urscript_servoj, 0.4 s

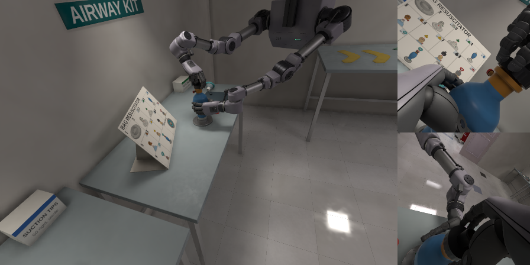R joints 72 1 41 41 -111 -79, 665 -179 246, 0 1 -100, -7 100 1, 64, tips 15 7 125, 24 86 125, 5 86 126, -11 40 66, -27 38 59. L joints 48 -18 37 71 -48 -4, 666 -171 139, -17 -97 -16, -99 17 0, 87, tips 15 6 125, 25 -95 126, 5 -96 126, -15 -95 122, -37 -90 108. Torso joints 399. Base. Camera 1248 622 654, -45 -66 -60, -77 63 -12
servoj([1.2552, 0.0206, 0.7198, 0.7125, -1.9440, -1.3837]) # right
rq_move(85) # right
set_thumb([0.015, 0.007, 0.125]) # right
set_index([0.024, 0.086, 0.125]) # right
set_middle([0.005, 0.086, 0.126]) # right
set_ring([-0.011, 0.040, 0.066]) # right
set_little([-0.027, 0.038, 0.059]) # right
servoj([0.8345, -0.3216, 0.6479, 1.2428, -0.8323, -0.0651]) # left
rq_move(24) # left
set_thumb([0.015, 0.006, 0.125]) # left
set_index([0.025, -0.095, 0.126]) # left
set_middle([0.005, -0.096, 0.126]) # left
set_ring([-0.015, -0.095, 0.122]) # left
set_little([-0.037, -0.090, 0.108]) # left
set_torso([0.399])
set_base([0.000, 0.000, 0.0000])

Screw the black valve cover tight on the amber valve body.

servoj([1.2552, 0.0206, 0.7207, 0.7117, -1.9457, -1.3839]) # right
rq_move(102) # right
set_thumb([0.015, 0.011, 0.125]) # right
set_index([0.024, 0.082, 0.125]) # right
set_middle([0.005, 0.082, 0.126]) # right
set_ring([-0.012, 0.041, 0.066]) # right
servoj([0.8332, -0.3221, 0.6497, 1.2427, -0.8336, -0.0612]) # left
rq_move(65) # left
set_thumb([0.017, -0.036, 0.126]) # left
set_index([0.025, -0.072, 0.127]) # left
set_middle([0.004, -0.077, 0.124]) # left
set_ring([-0.016, -0.088, 0.123]) # left
